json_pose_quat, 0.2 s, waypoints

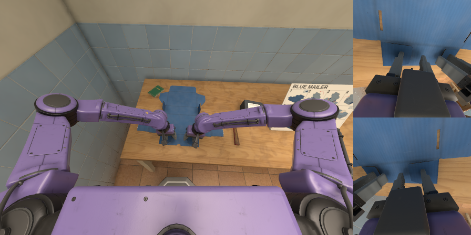R 397 -78 27, 2 25 -97, -7 -97 -25, 46. L 406 34 28, -2 -25 -97, -7 -97 25, 45. Base. Head 0 57. Camera 119 0 699, 54 0 -84, 0 -100 0
{"right": {"position": [0.397, -0.078, 0.027], "rotation": [0.125, -0.991, 0.038, -0.005], "gripper": 0.046}, "left": {"position": [0.406, 0.034, 0.028], "rotation": [0.127, 0.991, -0.036, -0.004], "gripper": 0.045}, "base": [0.000, 0.000, 0.000], "head": [-0.001, 1.001]}

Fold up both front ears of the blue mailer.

{"right": {"position": [0.397, -0.083, 0.039], "rotation": [0.114, -0.993, 0.038, -0.006], "gripper": 0.045}, "left": {"position": [0.407, 0.040, 0.040], "rotation": [0.116, 0.993, -0.036, -0.005]}}
